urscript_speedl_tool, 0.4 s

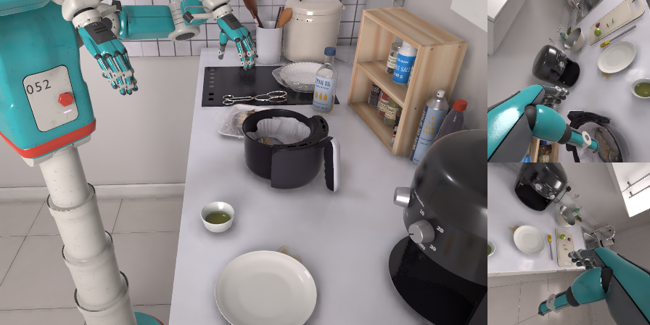R -204 285 616, 0 100 0, 74 0 -68, 63, tips 10 -8 81, 14 69 82, 3 70 83, -8 70 80, -19 69 68. L -22 339 827, 0 100 0, -74 0 68, 63, tips 10 8 81, 14 -69 82, 3 -70 83, -8 -70 80, -19 -69 68. Camera 696, 0 59 81, 100 0 0

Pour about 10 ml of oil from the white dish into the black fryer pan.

speedl(in_tool([0.000, 0.000, 0.022, 0.00, 0.00, 0.00]), a=5) # right
rq_move(0) # right
set_thumb([0.000, 0.000, 0.000]) # right
set_index([0.000, 0.000, 0.000]) # right
set_middle([0.000, 0.000, 0.000]) # right
set_ring([0.000, 0.000, 0.000]) # right
set_little([0.000, 0.000, 0.000]) # right
speedl(in_tool([-0.002, 0.001, 0.021, 0.00, 0.00, 0.00]), a=5) # left
rq_move(0) # left
set_thumb([0.000, 0.000, 0.000]) # left
set_index([0.000, 0.000, 0.000]) # left
set_middle([0.000, 0.000, 0.000]) # left
set_ring([0.000, 0.000, 0.000]) # left
set_little([0.000, 0.000, 0.000]) # left
